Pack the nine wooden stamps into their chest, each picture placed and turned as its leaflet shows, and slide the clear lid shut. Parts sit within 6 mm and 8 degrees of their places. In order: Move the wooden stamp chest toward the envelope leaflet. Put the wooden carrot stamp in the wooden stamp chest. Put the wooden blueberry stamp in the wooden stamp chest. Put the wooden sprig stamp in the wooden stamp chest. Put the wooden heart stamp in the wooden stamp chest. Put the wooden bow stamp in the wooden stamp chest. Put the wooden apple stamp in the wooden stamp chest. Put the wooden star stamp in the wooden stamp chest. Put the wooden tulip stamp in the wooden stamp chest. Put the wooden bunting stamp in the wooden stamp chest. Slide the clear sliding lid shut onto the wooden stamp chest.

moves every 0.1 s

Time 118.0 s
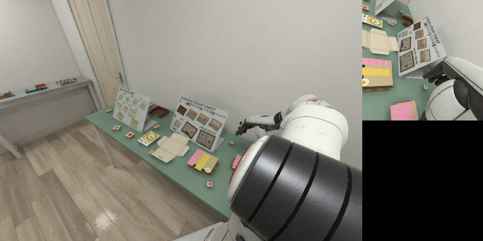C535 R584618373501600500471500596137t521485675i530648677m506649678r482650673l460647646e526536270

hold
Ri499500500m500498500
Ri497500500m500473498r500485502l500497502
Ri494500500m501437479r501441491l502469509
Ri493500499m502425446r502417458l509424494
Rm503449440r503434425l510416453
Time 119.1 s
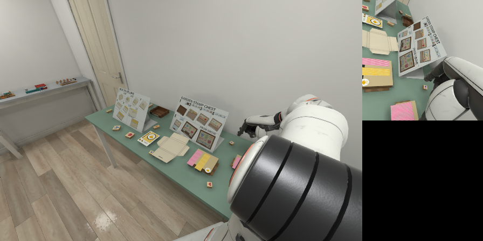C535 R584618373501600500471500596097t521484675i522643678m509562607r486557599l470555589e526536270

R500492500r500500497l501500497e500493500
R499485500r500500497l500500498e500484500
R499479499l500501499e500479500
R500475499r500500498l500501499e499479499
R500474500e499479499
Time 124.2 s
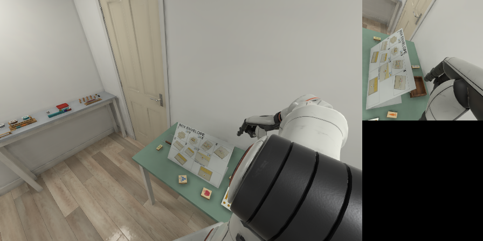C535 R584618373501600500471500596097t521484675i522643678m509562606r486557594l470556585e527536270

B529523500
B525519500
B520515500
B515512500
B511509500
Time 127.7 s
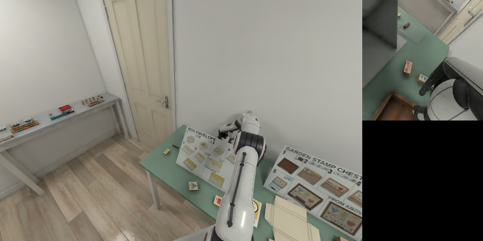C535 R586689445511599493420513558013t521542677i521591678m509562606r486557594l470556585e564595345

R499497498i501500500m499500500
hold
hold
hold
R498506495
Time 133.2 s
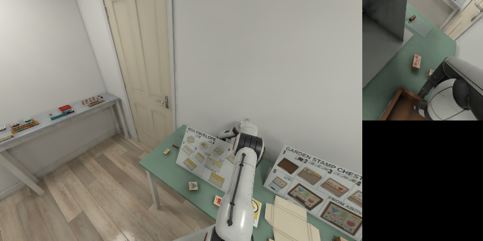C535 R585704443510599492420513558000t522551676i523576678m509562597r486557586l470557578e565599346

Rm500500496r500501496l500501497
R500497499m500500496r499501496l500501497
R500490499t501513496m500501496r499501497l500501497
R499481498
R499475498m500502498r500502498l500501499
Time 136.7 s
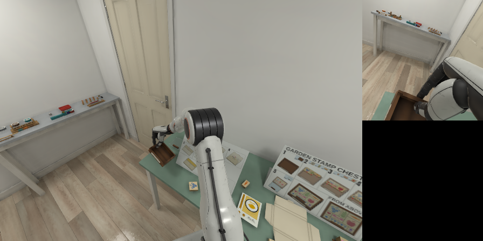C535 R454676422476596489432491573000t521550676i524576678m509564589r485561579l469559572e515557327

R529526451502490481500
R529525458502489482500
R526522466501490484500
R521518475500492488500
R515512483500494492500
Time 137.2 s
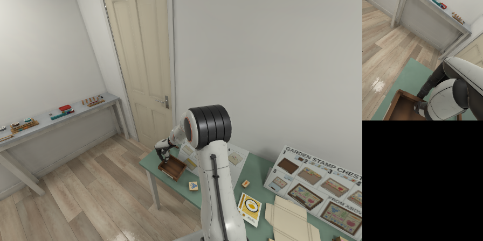C535 R470689401506600492421509561000t521550676i524576678m509564589r485561579l469559572e515551318

R508506492500497495500
Rt504515495i501490496
hold
hold
R501499499
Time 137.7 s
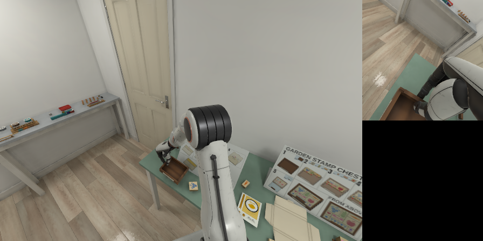C535 R472691400510599492420513559000t522551676i523576678m509564589r485561579l469559572e514551318

hold
R502500499
hold
R502500499
hold
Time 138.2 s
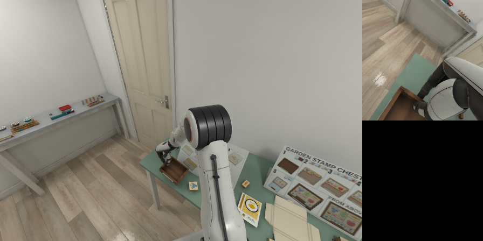C535 R472691399510599492420513559000t523551676i523576678m509564589r485561579l469559572e515551318

hold
hold
R501505501500498499500
R502511501500497499500
R502514501500497500500t501515495
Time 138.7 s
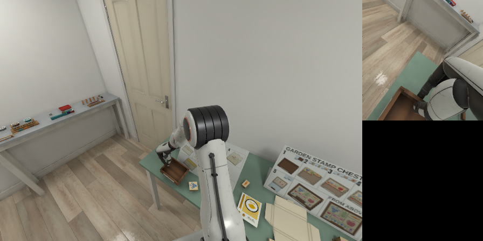C535 R473695400511599492418513556000t523551676i523576678m509564589r485561579l469559572e514552320

R502513500
R501512500500499500500
R501511500
R501511499
R501509499
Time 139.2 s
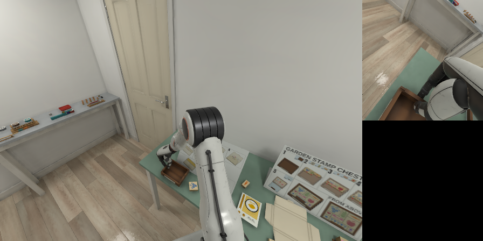C535 R473702400511599492417513555000t522551676i523577678m509564589r485561579l469559572e513556325

R501506499
R501503500
R500501500
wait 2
R501501499t501510497i501492497
Rt500503499i500497499
Rt500499500i500501500
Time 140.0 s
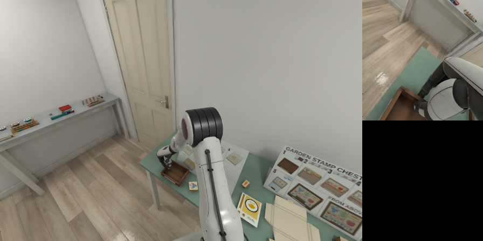C535 R473704401511599493417513555000t522551676i523577678m509564589r485561579l469559572e513557326

Rt500499500i500501500
Rt500499500i500502500
Rt500498500i499502500
Rt500494500i499508500m500499502r500499502l500499502
Rt500492500i499512500m500500503r501496504l500500504
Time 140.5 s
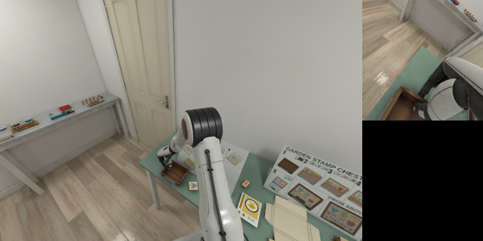C535 R473704400511599492417513555004t522547676i523581678m510564589r485560580l469559573e513557326

Rt500495500i499509500m500498509r500498508l501497507
Rm499499506r500499506l502496506
Rm499499509r500500504l501498506
R500497499m499500508r500500503l501499504
R500495499m500500507r500500503
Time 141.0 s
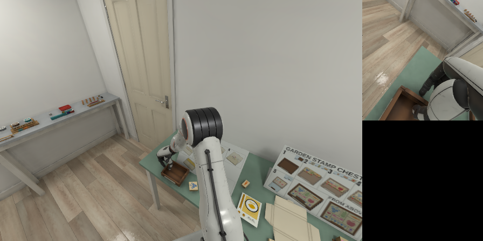C535 R473704400511599492417513555013t522542676i522591678m509562600r486557588l470556582e513557326

R501491499r500500503l500500502
R501486499r500500503
R501481500r500500503
R501481500
R501488499l501500500
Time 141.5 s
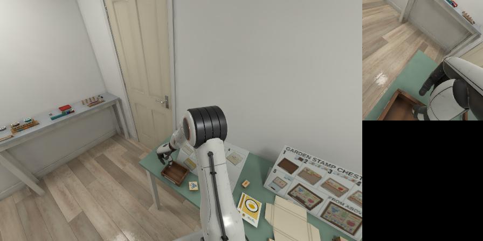C535 R473696401511599493417513555013t522542676i522591678m509562605r486557594l469556584e514553322

hold
hold
Rm499500501
R501497499t500496500i500504500
R504489500500500501500t499491500i500509500
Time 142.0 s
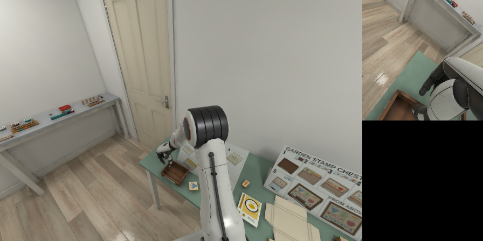C535 R473695400511599493417513555013t522542676i522591678m509562605r486557594l470556584e514553321

R509479502499501502500t500486500i500514500
R519467503498503502500t500484500i500517500
R528458504498504502500
R536451505497505502500
R542447506497507501500
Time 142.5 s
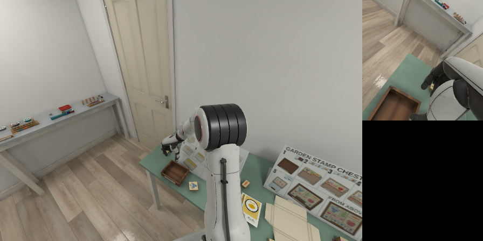C535 R484677402506599490420511559043t521522676i522611678m508562606r486557594l470556584e521546312

R545448506498508499500i499500500m501500500
R546450505498509498500
R547453504498511497500
R550454504500512496500
R553456503501514494500
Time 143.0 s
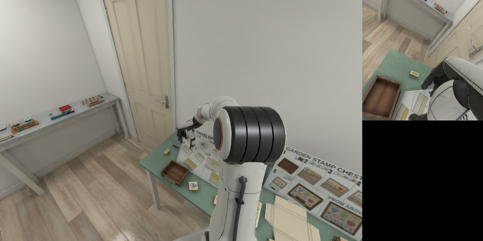C535 R507652405506599488431513572044t521522676i521611678m509562606r486557594l470556584e528540297

R553459502501515493500
R556462502502517492500
R558468502503518491500
R561475503504520490500
R563483503504521490500
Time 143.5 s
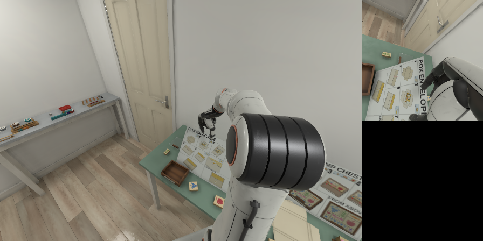C535 R541631407515598490464515592044t521522676i521611678m509562606r486557594l470556584e530537286

R564491503505521490500
R567497503506522491500
R567504502507521492500
R568509501509521493500
R566514499511520494500
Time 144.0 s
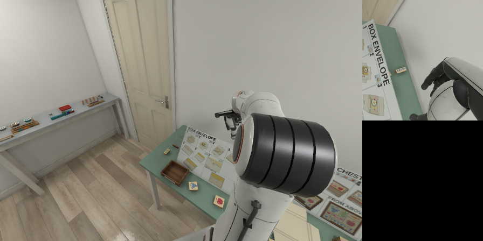C535 R574630409523597493500507600044t521522676i521611678m509562606r486557594l470556584e533537286

R564519497512518496500
R563524495513516498500
R561528492514515499500
R558532487514515498500
R555536483515514498500
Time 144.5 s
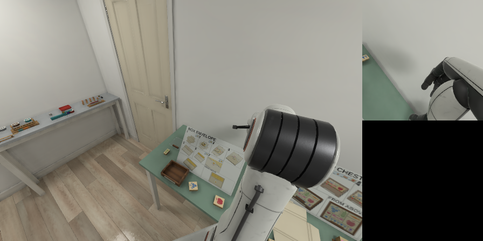C535 R608643408524597507533485593044t521522676i521611678m509562606r486557594l470556584e540539291

R546538479515513498500
R541540472514512498500
R527542464513512500500
R509547456513513505500
R491546454512511512500
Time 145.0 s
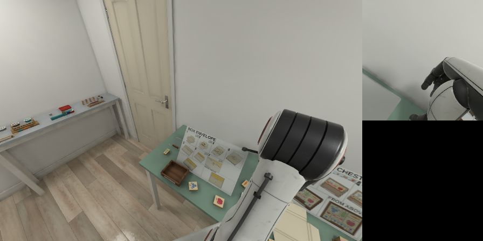C535 R628667392525593528556463574044t521522676i521611678m509562606r486557594l470556584e550543296

R478541458509508519500
R470537461506507524500
R468532466505506525500
R470527471503505525500
R473524476501504523500
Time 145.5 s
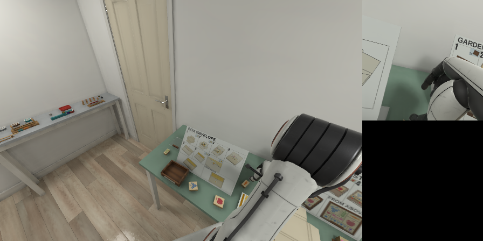C535 R611686373490592539577482561044t521522676i521611678m509562606r486557594l470556584e557544294

R478519482499503519500
R484513487499502514500
R491506493499502508500
R496502497
hold
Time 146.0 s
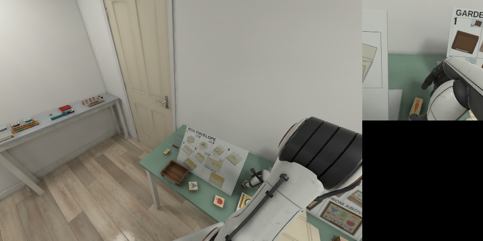C535 R603692367472587540582500558044t521522676i521611678m509562606r486557594l470556584e560545293

hold
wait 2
R499500500
R498500501
hold
hold
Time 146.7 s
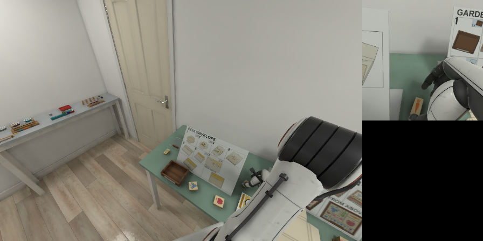C535 R603692367472588539582500558044t521522676i521611678m509562606r486557594l470556584e560545294

hold
R500506502500499500500
R500512505
R500517506500499500500
R501518505
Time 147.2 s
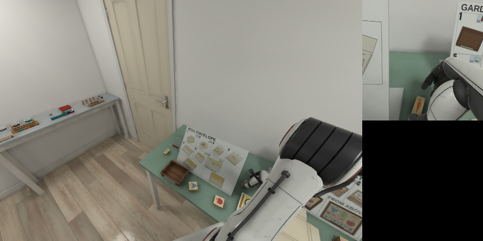C535 R603697369471588539581500559044t521522676i521611678m509562606r486557594l470556584e564548297

R501516502
R500513501
R499508500
R499505500
R499502500
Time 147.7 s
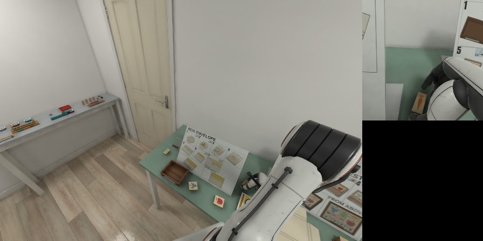C535 R603703370471588539581500559044t521522676i521611678m509562606r486557594l470556584e569553301

hold
hold
hold
R500500499t500506500i500495500
hold
R500499499i500495500
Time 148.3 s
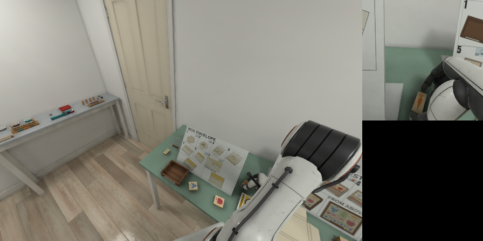C535 R603704370471588539581500559037t521527676i521607678m509562606r486557594l470556584e569553301

Rt500504500i500495500
Ri500495500
Rt500504500i500495500
Rt500504500i500495500
Rt500499500i500499500
Rt500503500i500496499m500500498r500500499l500500499
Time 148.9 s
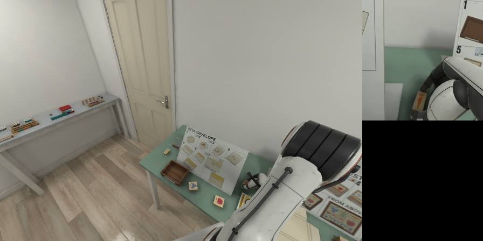C535 R603704370471588539581500559031t521530676i521602678m509562606r486557594l470556584e569553301

Rt501507499i501492498m500499495r500500496l500500496
Rt501510498i501491498r500500496l501501496
Rm500500495r500500496l501501496
R499498499t501510499i501491499m500500495r500500496l501501496
R499492498499500500500m500500496r500500496
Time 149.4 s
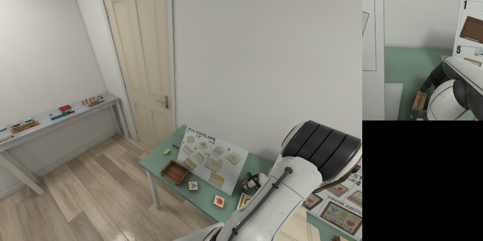C535 R603703370471588539581500559029t522531676i522600678m509561597r486557587l470557578e569553301

R499484496497501499500m500500496r500501496l500501497
R498480490492503499500m500500496r500501496l500501497
R496479483487504499500t500509498m500500496r500501496l500501497
R492481479483506499500m500501496r499501496l500501497
R488482476481508499500
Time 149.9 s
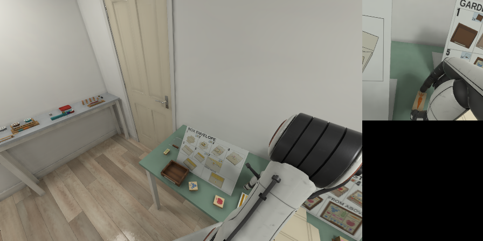C535 R601694361475595522586511550029t521531676i522600678m509562591r486558581l469559573e554543293

R483484476481509500500m500502498r499502498l500501499
R479485478480510501500
R473487480480511502500
R468489484482512503500m500501499r500502499
R462489489483514504500
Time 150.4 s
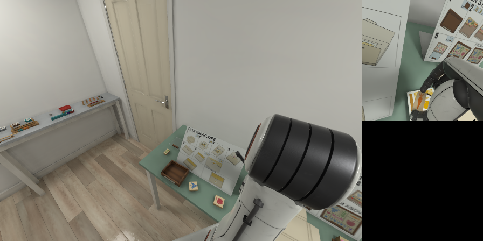C534 R588686348475597495594526524030t521531676i522600678m509564589r486561580l469559573e537537284

R456489494483516504500
R449491502484518502500
R445494509486518500500
R441497518489518497500
R440499525493518494500
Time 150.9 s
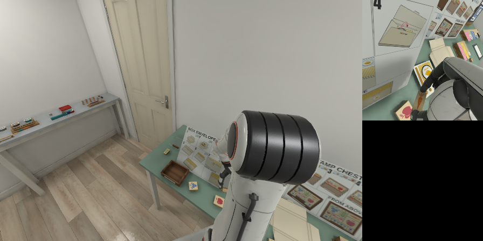C535 R560682352475595483596522484030t521531676i522600678m509565589r486561579l469559573e531538290

R441502530497516492500
R442504533500514491500
R443506535503513490500
R444507535507512489500
R443508535511510487500
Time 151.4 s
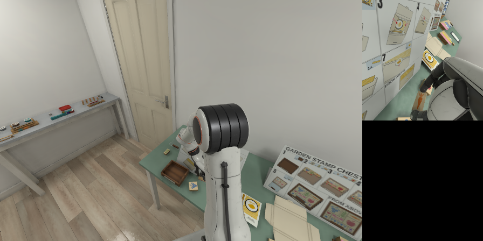C535 R533684369493599492592504461030t521531676i522600678m509565589r486561579l469559573e519545310

R444509535513509486500t502509498
R445511534516508486500
R446513534519506486500
R450513530520504487500
R456513526519503489500
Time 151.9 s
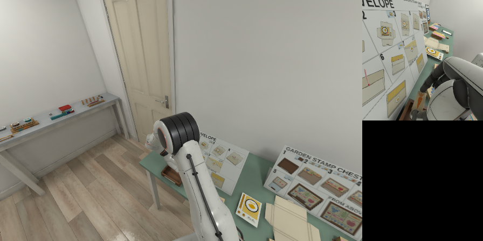C535 R503690390525594524584491447030t522531676i522600678m509565589r486561579l469559573e497561324

R467511519516502492500
R477508513512500495500
R489504506507499499500
hold
R501500500501500501500
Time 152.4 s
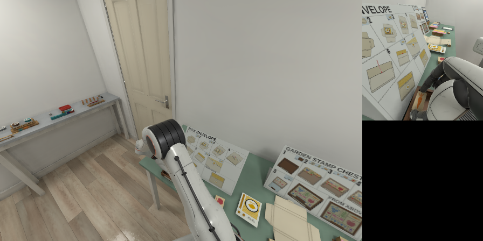C535 R495693396531588537583494445030t522531676i522600678m509565589r486561579l469559573e487569327

hold
hold
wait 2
R502499499
hold
R502499499
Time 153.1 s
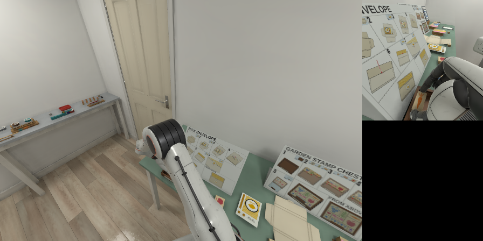C535 R495693396531588537583494444030t522531676i522600678m509565589r486561579l469559573e487568327

hold
hold
R502500499500499500500t500509499
R504501499499499499500
R504502499
R503503499
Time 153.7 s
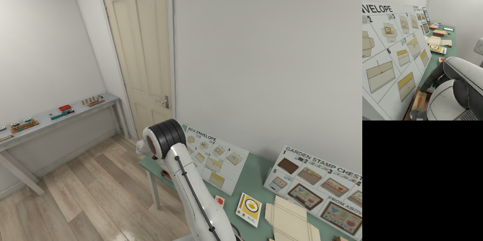C535 R496693396532588536583493445030t522531676i522600678m509565589r486561579l469559573e488569327

R502507499
R501511499
R501512499
R501511499
R501509500
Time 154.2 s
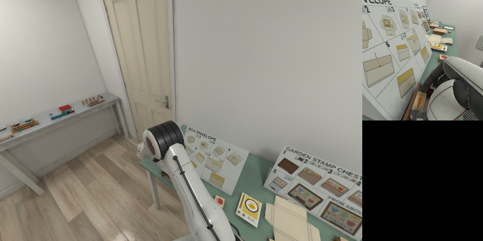C535 R496699396532588536583492445030t522531676i522600678m509565589r486561579l469559573e486572329

R501508500
R501505500
R501502500
hold
hold
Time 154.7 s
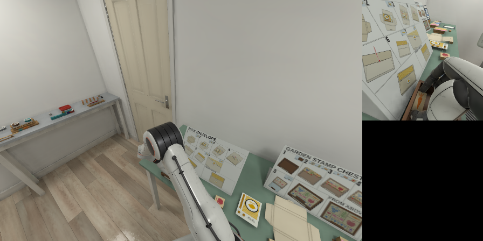C535 R496702396532588536583492445030t522531676i522600678m509565589r486561579l469559573e485574330

hold
Rt500505499i500496499
Rt500501500i500499500
Rt500499500i500501500
Rt500498500i500501500
Rt500498500i500502500
Rt500497500i500503500
Ri500504500m500499502r500499501l500499501
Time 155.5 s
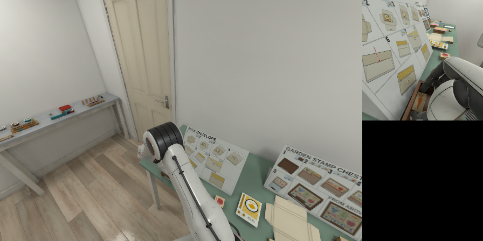C535 R496702396532588536583493445036t521527676i522604678m509564589r486561579l469559573e486574330

Rm500499507r500498506l501497504
Rm500497511r500498505l500499504
Rm500498511r500498509l501498507
R500499500498500497500m500500508l501499505
R499498500496500493500r500499507l500500504
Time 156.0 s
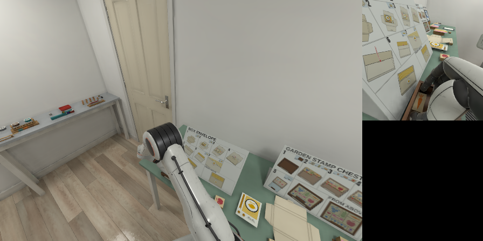C535 R496702396534587534583489446037t522526676i521606678m509562603r486558590l469556581e485575331

R498499500494500491500m500500503r500500503l500500502
R497499501493500490500r500500503l501500502
R500498500494500490500
R504497497495500490500l501500502
R507497495496500492500l500499502
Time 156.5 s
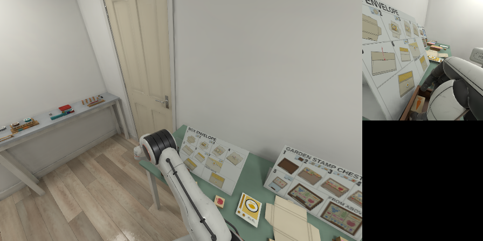C535 R497700395550583524579468448037t522526676i522606678m509562605r486557594l470556584e480585334

R508499495497500495500l500499501
R509499495499500497500
R509499495
R508499495
R507499495
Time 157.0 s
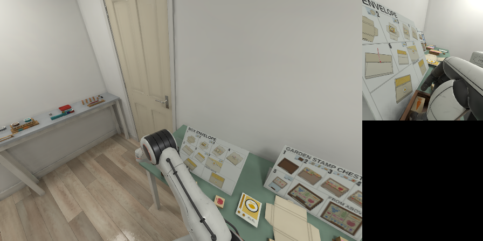C535 R501700393553582523578464449037t522526676i522606678m509562605r486557594l470555585e480585334

R506499496
R505499497
R504500497
R503499498
R502498499
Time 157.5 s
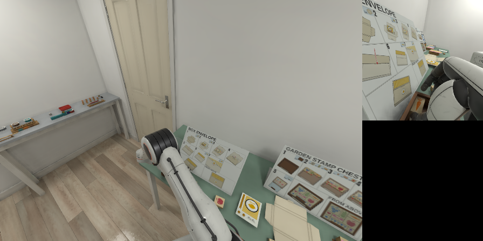C535 R503700392553582523578464449038t522525676i522606678m509562605r486557594l470555585e481584334

R500496500t499501500
R498492501
R499488501
R500488500
hold
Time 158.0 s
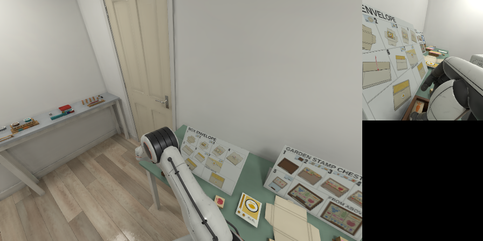C535 R502696392552582523578464449037t521526676i522606678m509562605r486557594l470555585e482581333

hold
hold
hold
R501491499498498501500t501495500i500505500
R502484499496495502500
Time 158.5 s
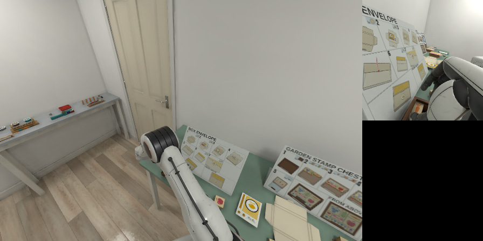C535 R502693392551583522580464451041t521524676i522609678m509562605r486557594l470555585e482580332

R502482499491488504500t500496500
R503485498485481507500
R504488497482475508500
R504491497480471508500
R503493497481469507500
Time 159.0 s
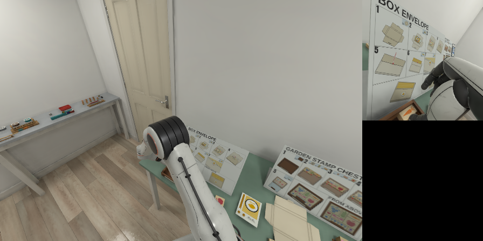C535 R502688391534593514594467495044t521521676i522611678m509562605r486557594l470555585e490563322

R503495497482468507500
R504497496483467507500
R504498496485467506500
R504498495487466505500
R504499495488465505500
